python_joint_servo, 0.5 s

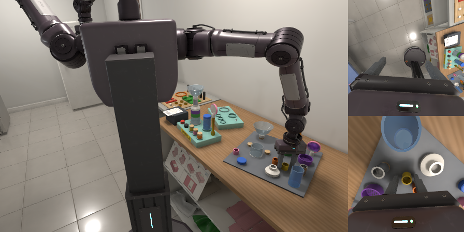R joints 86 131 -146 83 -32 8 -124, -54 -612 32, 0 0 -100, 17 98 0, 42. L joints -30 147 44 94 -84 46 132, 483 251 507, 0 0 -100, 0 -100 0, 110. Torso joints 896. Base. Camera -730 -56 662, 89 -9 -44, -12 -99 -5
right.servo_j([1.502, 2.280, -2.542, 1.455, -0.554, 0.142, -2.166])
right.gripper.move(0.042)
left.servo_j([-0.521, 2.558, 0.771, 1.635, -1.466, 0.805, 2.311])
left.gripper.move(0.110)
torso.move(0.896)
base.move(0.000, 0.000, 0.000)

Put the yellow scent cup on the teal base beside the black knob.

right.servo_j([1.499, 2.280, -2.541, 1.459, -0.554, 0.141, -2.164])
right.gripper.move(0.000)
